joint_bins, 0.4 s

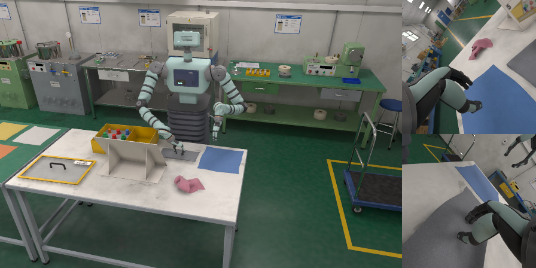R joints 43 22 -66 71 89 -52 -32, 407 7 15, 0 0 -100, 6 100 0, 30, tips 13 20 104, 17 62 105, 3 63 105. L joints 5 38 -15 125 51 -97 62, 397 264 162, 0 0 -100, -100 1 0, 40, tips 12 -13 104, 18 -66 105, 3 -66 105. Torso joints 371. Base. Camera 2186 444 1232, -85 -13 -50, -16 99 1

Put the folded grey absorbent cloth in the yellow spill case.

127 128 128 129 127 130 128 156 128 128 128 128 128 128 128 128 128 128 128 128 128 128 128 128 127 128 128 128 128 128 128 128 128 128 128 128 128 128
